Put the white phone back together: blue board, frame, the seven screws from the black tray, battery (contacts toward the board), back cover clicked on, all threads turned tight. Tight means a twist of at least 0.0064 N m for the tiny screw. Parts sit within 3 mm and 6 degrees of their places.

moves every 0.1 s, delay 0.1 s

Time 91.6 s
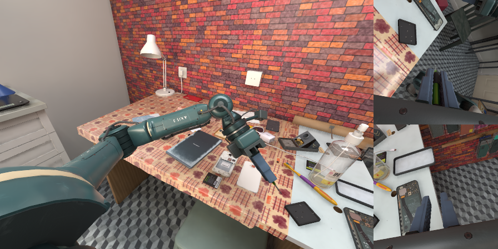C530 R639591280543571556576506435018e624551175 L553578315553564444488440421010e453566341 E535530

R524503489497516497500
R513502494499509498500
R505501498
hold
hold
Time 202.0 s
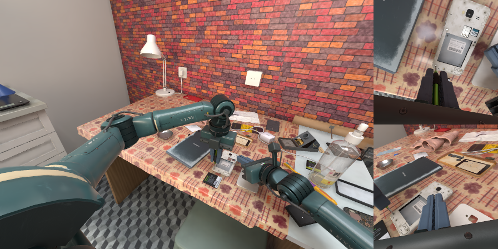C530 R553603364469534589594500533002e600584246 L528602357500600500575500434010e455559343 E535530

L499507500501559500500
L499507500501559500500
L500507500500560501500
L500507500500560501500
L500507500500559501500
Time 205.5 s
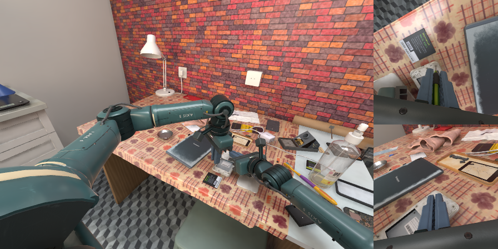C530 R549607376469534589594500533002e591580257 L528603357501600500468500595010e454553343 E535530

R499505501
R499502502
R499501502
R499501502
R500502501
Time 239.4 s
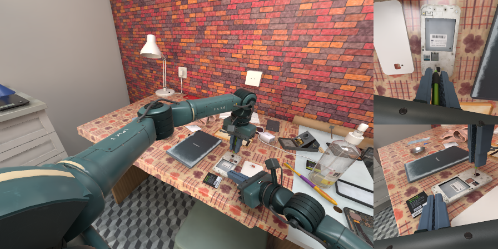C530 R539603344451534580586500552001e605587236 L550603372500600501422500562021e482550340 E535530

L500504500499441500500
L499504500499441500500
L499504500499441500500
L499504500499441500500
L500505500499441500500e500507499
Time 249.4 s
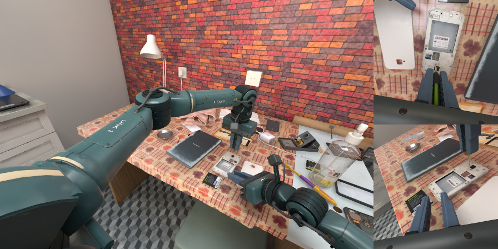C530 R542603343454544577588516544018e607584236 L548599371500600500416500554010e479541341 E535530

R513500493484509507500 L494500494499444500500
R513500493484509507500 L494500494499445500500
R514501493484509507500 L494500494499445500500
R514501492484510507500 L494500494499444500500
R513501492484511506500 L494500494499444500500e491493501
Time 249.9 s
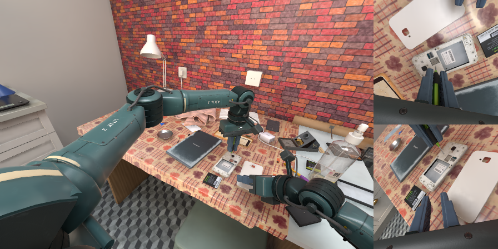C530 R548603340458557570590536525018e608582236 L545599368500600500405500468010e475541342 E535530

R513500492485511506500 L494500494500444500500e490494501
R513500492485511505500 L494500494500444500500e491496501
R514500493485512505500 L495500494499444500500
R514500493486512505500 L494500494499444500500
R513500492486512504500 L494500494499445500500
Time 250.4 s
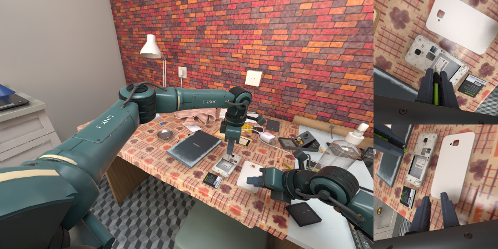C530 R555603335464571560587549494018e610579237 L542599365500600500476500403010e471538342 E535530

R514501492486513504500 L494501494500444500500
R514500492486514504500 L494500494500444500500
R514500492486514503500 L494500494499444500500
R514499492487514502500 L494500494499444499500
R513500492487514502500e502489504 L494500494499444500500e492494500
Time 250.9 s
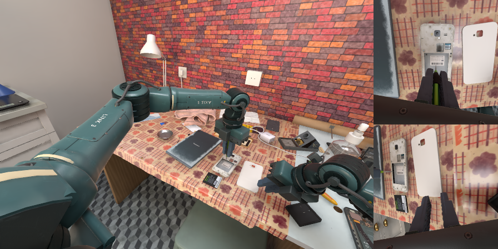C530 R562603331471583548578550462018e610575239 L539599362500600500569500428010e467537343 E535530

R514500491487515502500 L494500494500444500500
R514500491488515501500 L495500494500444500500
R514500492488516501500 L494501495499444500500
R514499492488516500500 L494500495499444500500
R514499491488516500500 L494500494499444500500
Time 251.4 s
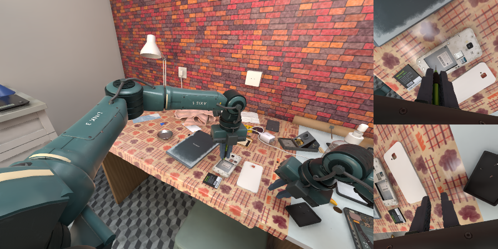C530 R569604327480591535562540432018e611571241 L536600359500600500598500519010e463536343 E535530

R514499491489516500500 L494500494500445500500e492493499
R514499492489516499500 L494500494499444500500e495491499
R514499492489516498500 L494500494499444500500e495491499
R513499492491515498500 L495500495499449500500e494494499
R509500494493512499500 L497501496500466500500e498494499
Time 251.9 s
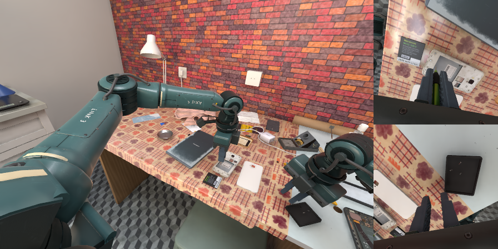C530 R577603322489598519536522409018e611567244 L532600355500600500528500596010e459532343 E535530

R507500496495508499500 L499502496500481500500e505474494
R505499497496506499500 L500502496500489500500e515452487
R505500496497506498500 L499500499500489500500e522445481
R505500496496507498500 L499500501500489499500e522454480
R507501496494510498500 L498500503500492499500
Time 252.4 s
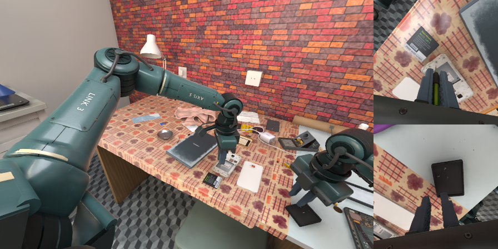C530 R580603320493599513524514404018e611566245 L532600354500600500497500600010e464516338 E535530

R510501494493514497500 Le506490494
R511504493492516496500
R511507493493515496500e499494504 L500500500501500501500
R508513495495510497500e502493500
R506518496e503498497 L500500500500500500500
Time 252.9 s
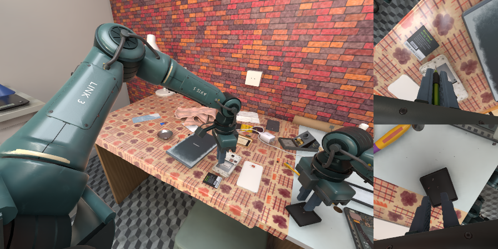C530 R586605316501600500499500400018e610563246 L531601354500600500490500599010e469509334 E535530

R503514498
hold
R500501500
hold
hold
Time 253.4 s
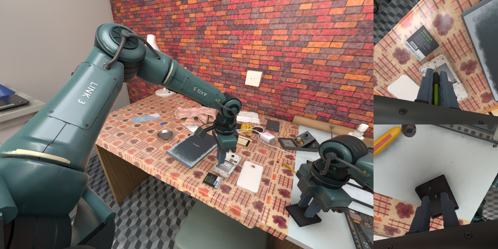C530 R587610316502600499498499400018e611564245 L531601354500600500490500599010e468509334 E535530

hold
hold
R500499500
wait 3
R501502499500501500489 L499501498
R502503499501501500500 L498501497
R502503500501501500500 L498500497
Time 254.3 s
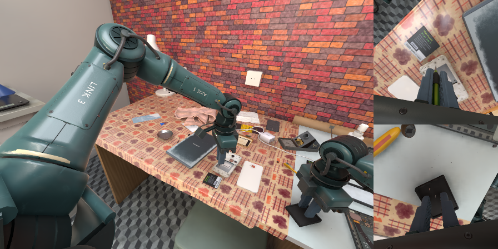C530 R587610315502600499497499400013e611564245 L531601354500600500490500599010e468509334 E535530

R501503500 L499500499
R500504500
R500504500
R500504500
R499504500
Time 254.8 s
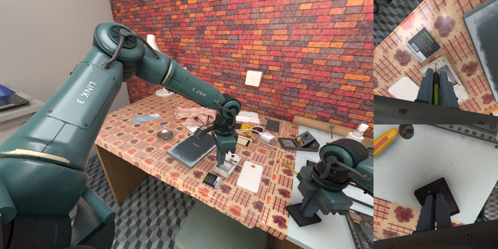C530 R587612315502600500496500400005e611565245 L530601354500600500490500599010e468509334 E535530

R499503500
hold
hold
R500501500500500500497
hold
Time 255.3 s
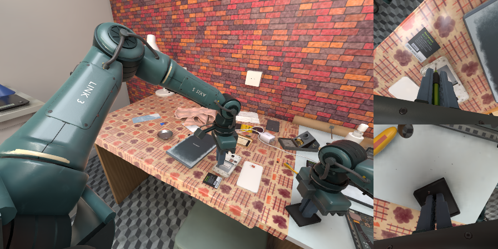C530 R587612315502600500496500400005e611565245 L530601354500600500490500599010e468509334 E535530

hold
hold
hold
R500501500500500500508
hold
hold
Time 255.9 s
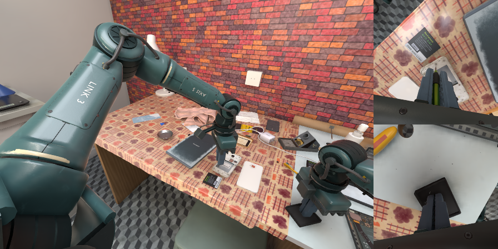C530 R587612315502600500496501400002e611565245 L531601354500600500490500599010e468509334 E535530

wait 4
R500495499499498500500 L500501500
R499490499499495500500 L500503500
R498490499500489500500 L500505500
R497494499500484500500 L500505500
R498498498500482500500 L500503500
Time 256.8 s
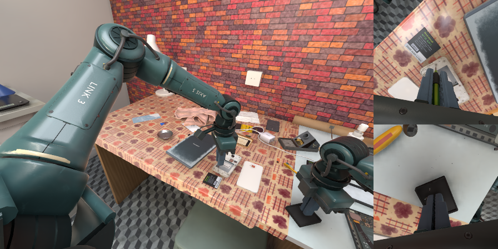C530 R587609315502600500507500400002e611563245 L531602353500600500490500599010e468509335 E535530

R497499498500482500500
R497500498500482500500
R497500498500482500500
R497500498500482500500
R498501499500483500500
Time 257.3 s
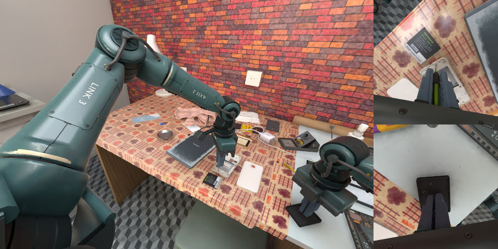C530 R585609314502600500536500407002e612563244 L531603353500600500490500599010e468510335 E535530

R498506499500489500500
R499510499500495500500
R499509499
R500506500
hold
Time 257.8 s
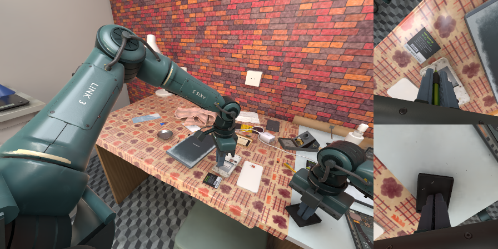C530 R584612313502600501552500415002e612564244 L530603353500600500490500599010e468510335 E535530

hold
hold
R500501500500500500510
R500501500500500500507 L501501501
R500498500
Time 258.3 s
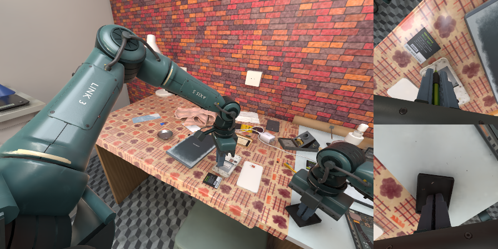C530 R584612314502600501552500415009e612564244 L531603354500600500490500599010e469510335 E535530

R500494499500500500510 L500502500
R500491500
R500492500
hold
R500498500
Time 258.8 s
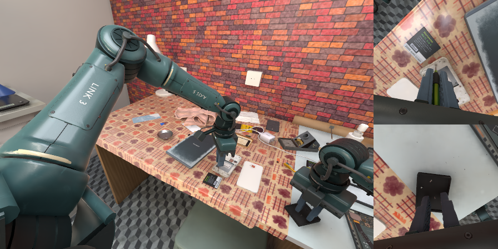C530 R584609313502600501552500415019e612563244 L531603354500600500490500599010e469510335 E535530

hold
hold
hold
hold
hold
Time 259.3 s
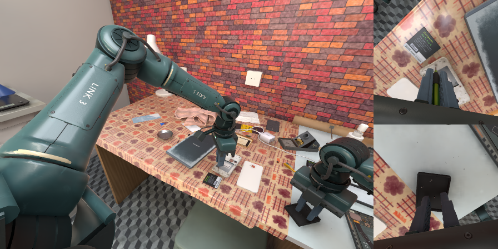C530 R584609313502600501552500415019e612562244 L531603354500600500490500599010e469510335 E535530

hold
R503503503500499499497 L500503500
R505504506501497499500 L500503500500504500500
R504504505 L500504499500522500500e493513507
R502503503500499500497 L500504499500542501500e482530515
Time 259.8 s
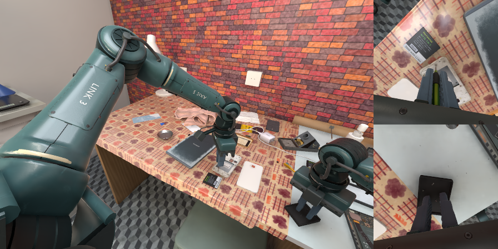C530 R586610315503600502554500416016e612563244 L531603354500600500495500600010e469510335 E535530

R500504501 L499504500500553501500e482532515
R500505500500500500497 L499504501500555500500
R500505500 L499504501500555500500
R500505500500500500497 L499504501501556501500
L499504501501556501500
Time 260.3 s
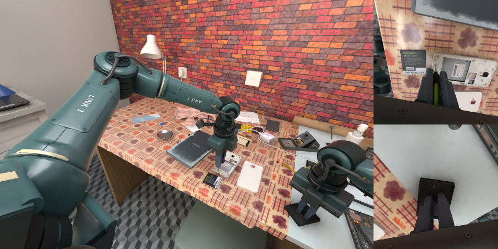C530 R586612315503600502554500416005e612563244 L531603354500600500577500563010e462521340 E535530

R500502500500500500506 L499504500501556500500
L499504501501556500500
L499504501501556500500e498507502
L500504501501555501500e499505501
L500504501501555501500e498505501
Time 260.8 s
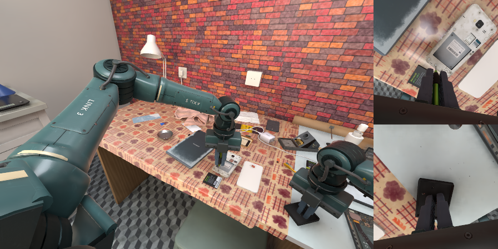C530 R586612315503600502554500416006e612563244 L531603354500600500595500470010e460524341 E535530

L500504501500556500500e498507502
L500504501500556500500
L500504501501556500500
L500504500501556500500
L500504500500556500500
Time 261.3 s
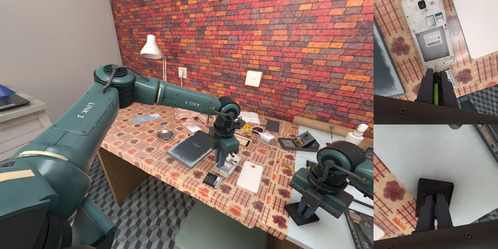C530 R586612315503600502554500416006e612564244 L531603354500600500527500404010e460527342 E535530

L500504500500556500500e499505501
L500504500500556500500e499505501
L500504500500556500500e499505501
L500504500500556500500e499505501
L500504499500556501500
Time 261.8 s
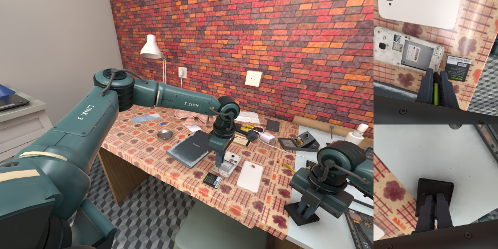C530 R586612315503600502554500416006e612563244 L531603354500600500434501425010e459530343 E535530

L500504499500556501500
L500504499500556501500
L500504499500555500500
L499504499500556500500e499505501
L499504499500556501500e498502500
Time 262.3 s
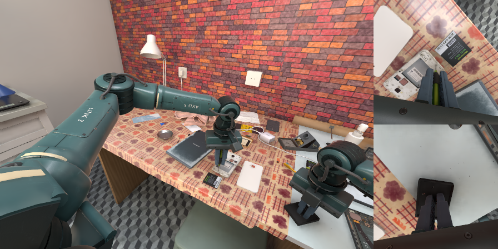C530 R586612315502600502554500416006e612563244 L531603354501600501401501514010e458532343 E535530

L499504499500556501500e499502500
L499504499500556501500
L499504500500552501500
L499504500500533501500
L499504500499513501500
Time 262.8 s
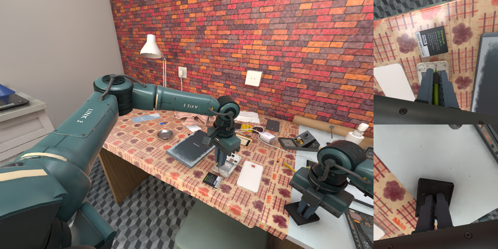C530 R586612315502600502554500416006e612563244 L531602354501600501453500588010e457533343 E535530

hold
L499504500500501501500
hold
hold
R500502500500500500494
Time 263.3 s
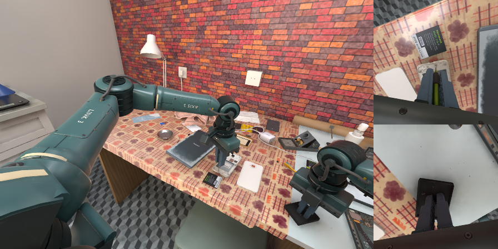C530 R586612315502600502554500416006e612563244 L531602354501600501458500591010e458534343 E535530

hold
hold
hold
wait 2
R500491501 L499504500499477501510
R499482503501498500500 L499504500499454500507
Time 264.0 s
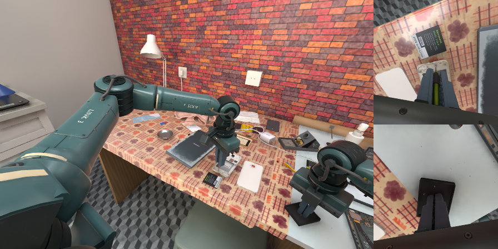C530 R586612315502600502554501416001e612563244 L531602354501600500456500590010e458533343 E535530

R497481508505493502500 L499504499499444500500e502497500
R495488511508487504500 L499504500499443500500e500494499
R494492514510485505500 L499504500499443500500
R493493515510485505500 L499504500499442500500
R493492516511485504500 L499504500499442500500
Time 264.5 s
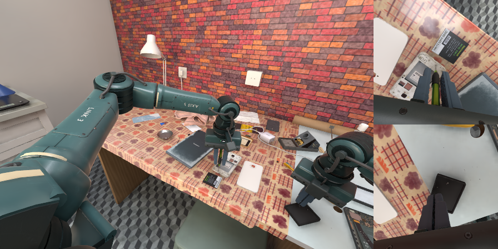C530 R583604321494599516570515430001e613561243 L531602354501600500400501502017e458531343 E535530

R493493516512485504500 L500504500499442500500
R493494515512485503500 L500504500499443500500e501495499
R493495515512485502500 L500504500499443500500
R493495516512486502500 L499504500499443500500
R493496516513486502500 L499504500499442500500
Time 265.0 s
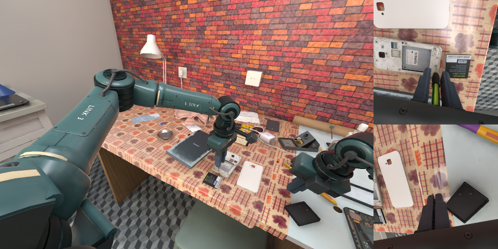C530 R580601328484594532583530454001e614563241 L531603354500600500438500422017e459530343 E535530

R493496516513486501500 L499504500499442500500
R493497516514487500500 L499504500499442500500e502494499
R492498516514487500500 L499504500499443500500
R492499516514487500500 L499504500499443500500
R493500516514487499500 L500504500500443500500
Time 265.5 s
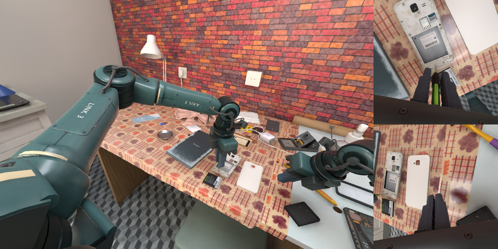C530 R576599336474584548591538484001e614567240 L531603354500600500534500406017e459528342 E535530

R493500517514488498500 L500504500500442500500
R493499516515489498500 L499504500499442500500e503493498
R492499516515489498500 L499504500499442500500
R493499516516489498500 L499504500499443500500
R493500516516489497500 L500504500499443499500
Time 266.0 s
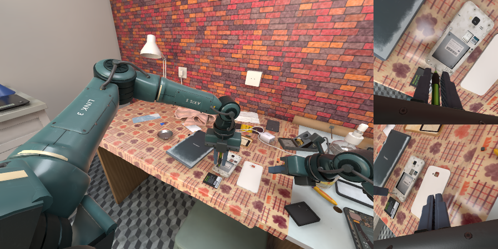C530 R572599345465570562593535513001e612572239 L531603354500600500598500480017e460524341 E535530

R493499516516490497500 L499504500499443500500
R492499516516491496500 L499504499499442500500e505491497
R493499516516491496500 L500504500499442500500e505491497
R493499515517491496500 L499504500499442500500
R494500515517492495500 L499504500499443500500
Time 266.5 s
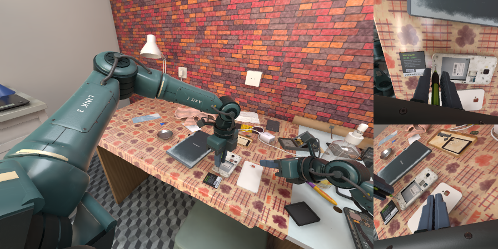C530 R569598353457553573590521538001e609578240 L531603354501600500568499573017e462521340 E535530

R493501515517493495500 L499504500499450500482
R493503514516494495500 L499504500500488500500
R493505513515495496500 L500504500500530500500
R494511512509497497500 L500504500500553501500
R495515511 L499504500501559501500e498509503
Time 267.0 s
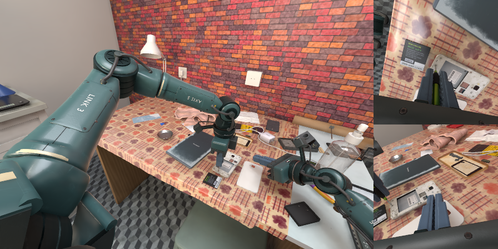C530 R565600361452534580586501551001e601586242 L531603354500600500560500580010e462521340 E535530

R497510507 L499504500501560500500e497506502
R499505503500500500500 L499504500500559500500
L499504500500559501500
R500501500 L500504500501559501500
L500504500501559500500
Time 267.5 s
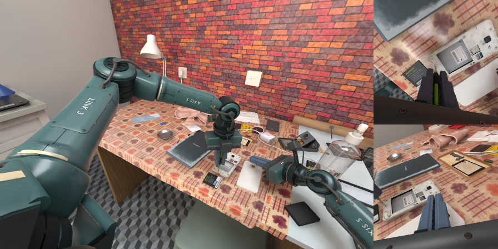C530 R564603363452534581586500551001e599587244 L531603354500600500599500487010e461524341 E535530

L499504500500559500500
L499504500500559501500e498505501
L499504500501559501500
L500504500501559501500
L499504500500559500500
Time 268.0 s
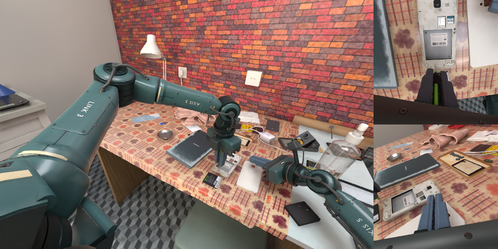C530 R564603363452534581586500551001e599587244 L531603354500600501548500412010e460526342 E535530

L499504500500559500500
L499504500500559501500e499505501
L500504500501559501500e501504501
L500504500500559501500e500505501
L499504500500559500500e498505501
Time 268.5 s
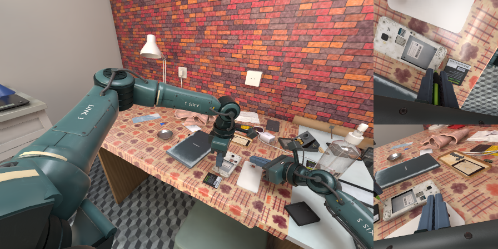C530 R564603362452534581586500551001e599587244 L531603354500600501448501415010e459529342 E535530

L499504500500559500500
L499504500501558501500
L500504500501558501500
L499504500500559501500
L499504500500559501500e500505501
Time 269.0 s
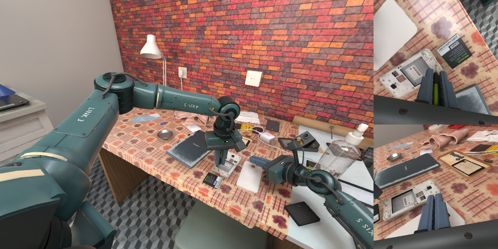C530 R564603363452534581586500551001e599587244 L531603354500600501400500502010e458532343 E535530

L499504500500559501500e499502500
L499504500500559501500e499502500
L499504500500559501500
L499504500501555501500
L499504500500536500500
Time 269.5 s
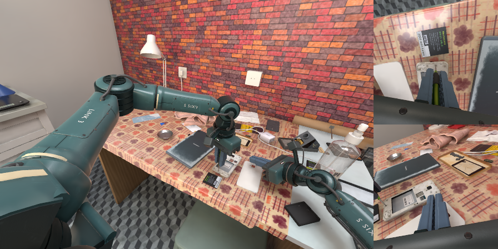C530 R564603362452534581586500551001e599587243 L531603354500600500451500587010e458533343 E535530

L499504500500515500500
hold
hold
L499504500500496501510
L499504500499477501507
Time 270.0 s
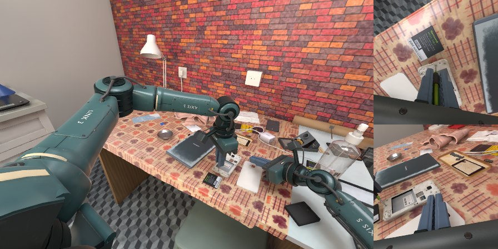C530 R564603362452534581586500551001e599587243 L531603354501600500470500595017e457534343 E535530

L500504500499456500500
L500504500499444500500e501495499
L499504500499441500500
L499504500499441500500
L499504500499441500500
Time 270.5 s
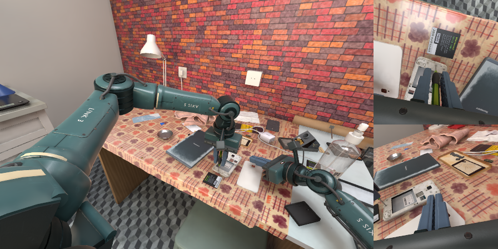C530 R564603363452534581586500551001e599587244 L531602354501600500410500544017e458532343 E535530

L499504500499441500500
L499504500499441500500e503497500
L499504500499441500500e501494499
L500504500499441500500
L500504500499441500500
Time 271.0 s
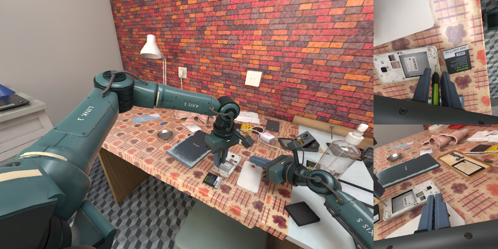C530 R564603363452534581586500551001e599587244 L531603354501600500417501444017e458531343 E535530

L499504500499441500500
L499504500499441500500
L499504500499441500500e502495499
L499504500499441500500e503494499
L499504500499441500500e502494499
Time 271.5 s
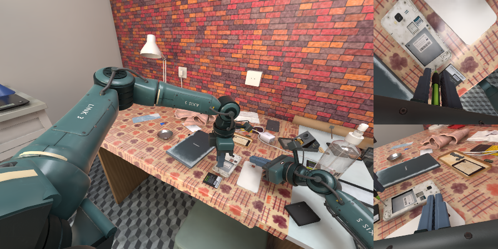C530 R564603362452534581586500551001e599587244 L531603354501600500507500400017e459529342 E535530

L499504500499441500500
L500504500499442500500
L500504500499441500500
L499504500499441500500
L499504500499441500500e503493498
